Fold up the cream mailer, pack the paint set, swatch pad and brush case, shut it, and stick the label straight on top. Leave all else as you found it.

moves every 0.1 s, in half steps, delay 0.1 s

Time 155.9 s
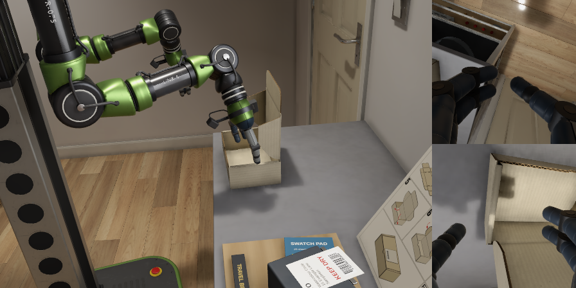C527 R509621489515596522468483593085t500448646i512550647m488550647e418565454 L462615587516598486478517596014t500516646i512485647m488484647e373563557

hold
hold
hold
hold
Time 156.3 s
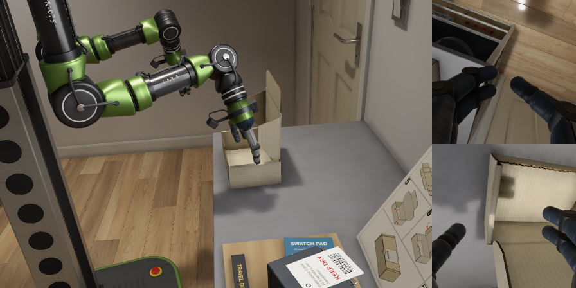C527 R509621489515596522468483593085t500448646i512550647m488550647e418565454 L462614587516598486478517596014t500516646i512485647m488484647e373563557

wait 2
R467494468
R437492439
R411490412
R403488405
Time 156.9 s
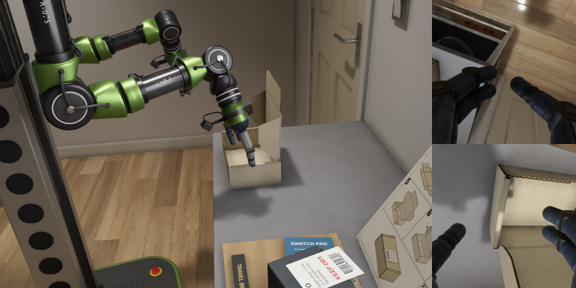C527 R504621484515596522468483593085t500448646i512550647m488550647e414565452 L462615587516598486478517596014t500516646i512485647m488484647e373563557

R401488401
R408488406502502499500
R435492422506514494500
R468494438511528492500
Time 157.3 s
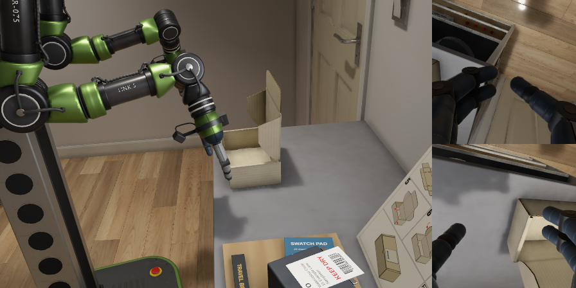C527 R489619468515596523468482593085t500448646i512550647m488550647e395562447 L461614587516598486478517596014t500516646i512485647m488484647e373563557

R494498451516538487500
R506500456517542486500
R509500459518544490500
R510500460514546497500
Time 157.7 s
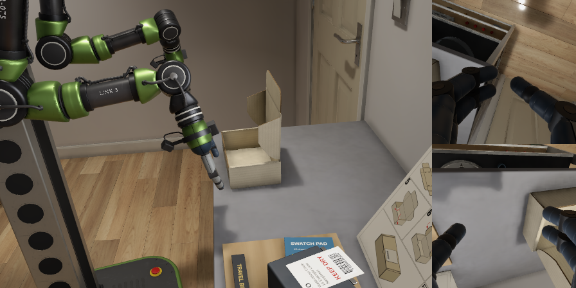C527 R487618460527592527486476596085t500448646i512550647m488550647e385559449 L462614587516598486478517596014t500516646i512485647m488484647e373563557

R513498461512546505500
R513498461508546511500
R513498461508548514500
R513498461506548511500
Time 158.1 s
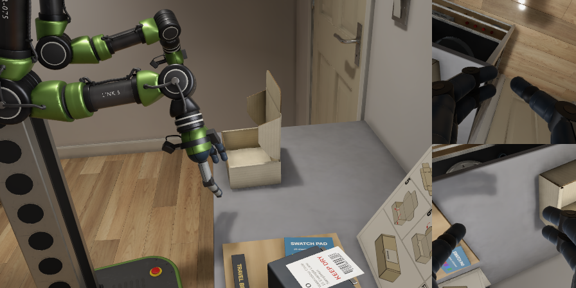C527 R490618454531591526511469594085t500448646i512550647m488550647e387559454 L461614587516598486478517596014t500516646i512485647m488484647e373563557

R510500460505550504500
R510500460506550499500
R509500461505550493500
R509498461505548488500
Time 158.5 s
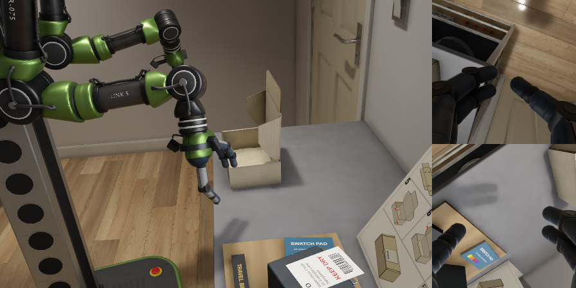C527 R492618447536591520538466586085t500448646i512550647m488550647e392561456 L462614587516598486478517596014t500516646i512485647m488484647e373563557

R509498461506548485500
R509500461507548483500
R509500463507548483500
R509500463507548483500
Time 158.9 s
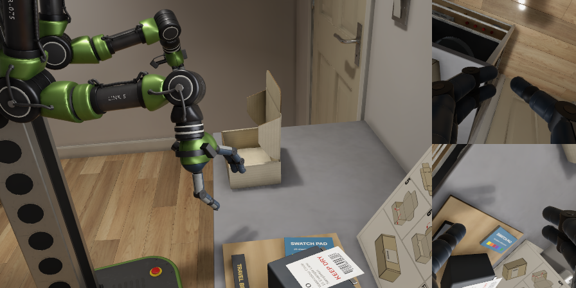C527 R494618441547587512556460572085t500448646i512550647m488550647e392561458 L462614587516598486478517596014t500516646i512485647m488484647e373563557

R509500466505546484500
R509500466505548484500
R509500466505548484500
R509500466505548484500
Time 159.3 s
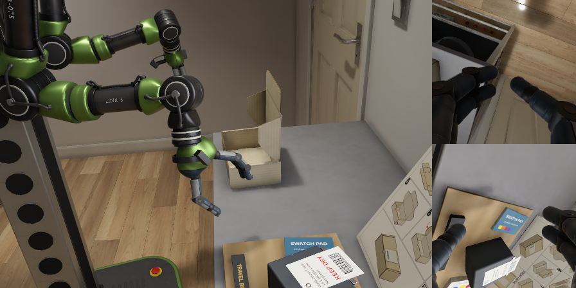C527 R496618435557582501569452554085t500448646i512550647m488550647e391561460 L462614587516598486478517596014t500516646i512485647m488484647e373563557

R509500466504548482500
R508498468503544485500
R506498478502532487500
hold
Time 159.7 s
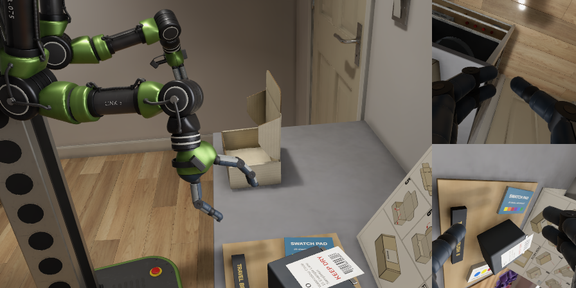C527 R497618429563577487576444534085t500448646i512550647m488550647e391561461 L462614587516598486478517596014t500516646i512485647m488484647e373563557

R500500496
hold
hold
hold
R503500489502516495500
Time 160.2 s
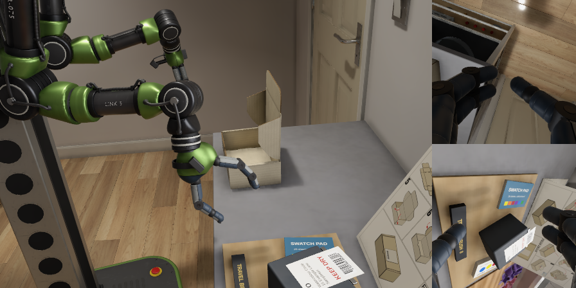C527 R498618428564575484576442530085t500448646i512550647m488550647e391561461 L462614587516598486478517596014t500516646i512485647m488484647e373563557

R506500478503530489500
R509500470505542484500
R510500467505546484500
R511498466506548481500
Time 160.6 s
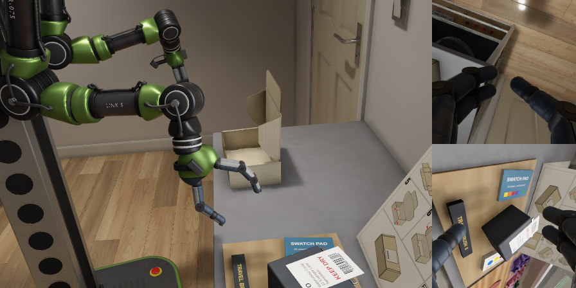C527 R499618425565572475576437517085t500448646i512550647m488550647e392561461 L462614587516598486478517596014t500516646i512485647m488484647e373563557

R511498466506548481500
R511500466506546481500
R511500466506546478500
R511500466507544476500
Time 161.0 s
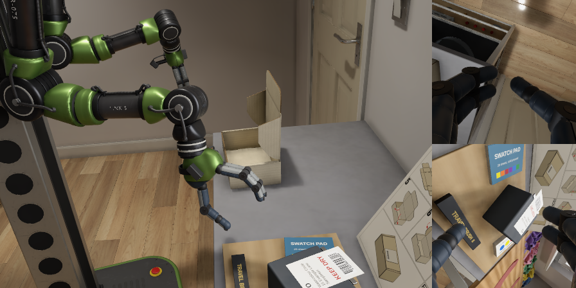C527 R501618419563566460571430495085t500448646i512550647m488550647e394562461 L462614587516598486478517596014t500516646i512485647m488484647e373563557

R511500466509542475500
R510500465510540472500
R510498465513538470500
R509500463514536467500
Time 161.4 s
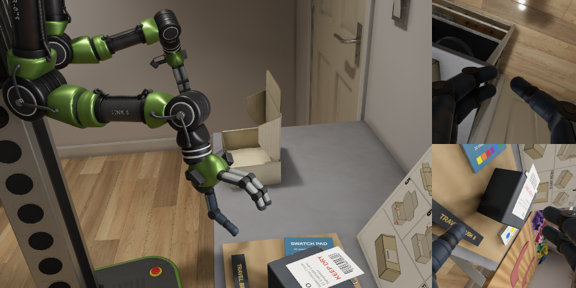C527 R503618414562560450559422478085t500448646i512550647m488550647e396562461 L462614587516598486478517596014t500516646i512485647m488484647e373563557

R509500463516534466500
R509500463518532465500
R509498463522530465500
R511498462523530467500
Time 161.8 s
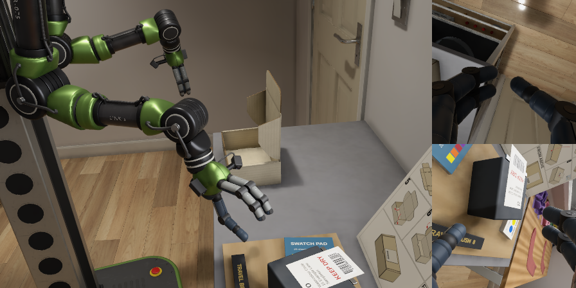C527 R505618407561553442535415460085t500448646i512550647m488550647e397562463 L462614587516598486478517596014t500516646i512485647m488484647e373563557

R511498462525532471500
R513498461523538476500
R513498461522542481500
R514498463522544486500
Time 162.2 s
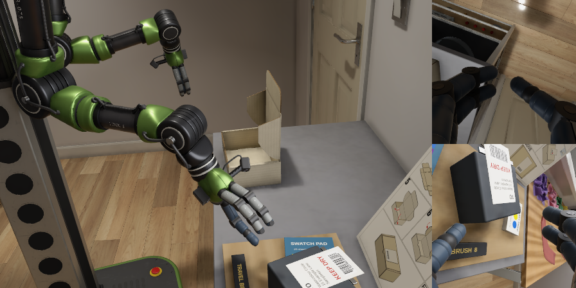C527 R507618401558551437512418444085t500448646i512550647m488550647e399563465 L462614587516598486478517596014t500516646i512485647m488484647e373563557

R514498463521544489500
R514498463522544490500
R514496463522544490500
R514496463524544489500
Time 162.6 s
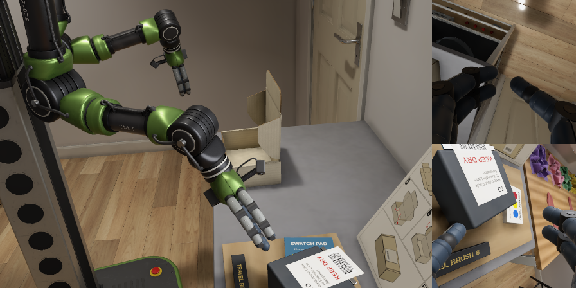C527 R509618394545556431491425434085t500448646i512550647m488550647e405564462 L462614587516598486478517596014t500516646i512485647m488484647e373563557

R514496463523544488500
R513496461521544489500
R513498461521544489500
R513496461522544490500
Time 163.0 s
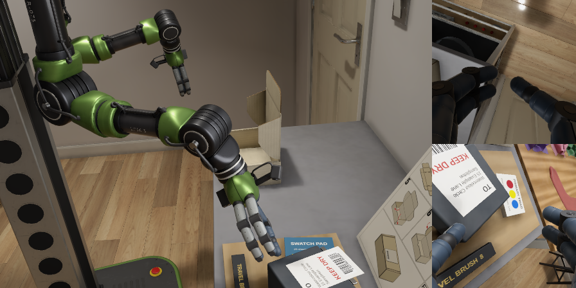C527 R511617388532562429470435430085t500448646i512550647m488550647e412565459 L462614587516598486478517596014t500516646i512485647m488484647e373563557

R513496461524544489500
R513496461524544489500
R513496461523544488500
R515496460523544488500
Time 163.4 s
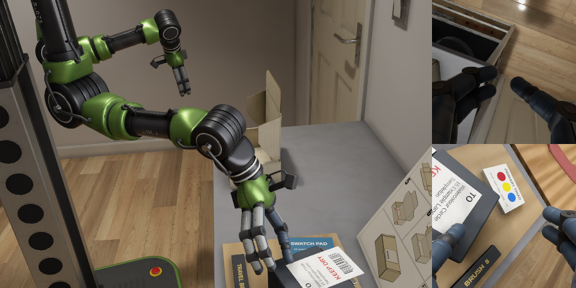C527 R513617382518570431449447432085t500448646i512550647m488550647e420565454 L462614587516598486478517596014t500516646i512485647m488484647e373563557

R513496461523544488500
R512496459526542488500
R512496459526542488500
R512496459526542488500
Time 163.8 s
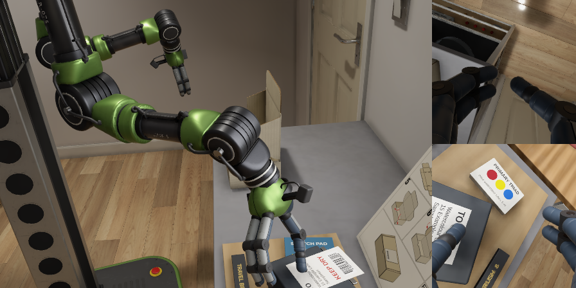C527 R515617376507578438430459441085t500448646i512550647m488550647e427565449 L462614587516598486478517596014t500516646i512485647m488484647e373563557

R512496459525542487500
R510496460525542487500
R510494460525542487500
R512494459526542488500
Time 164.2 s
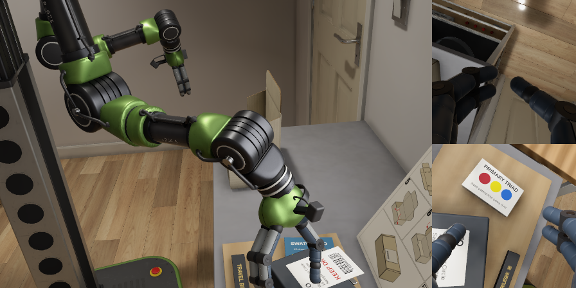C527 R517617369499586449415472454085t500448646i512550647m488550647e434563443 L462614587516598486478517596014t500516646i512485647m488484647e373563557

R512494459526542488500
R512496459526542488500
R510496460525542487500
R510496460525542487500
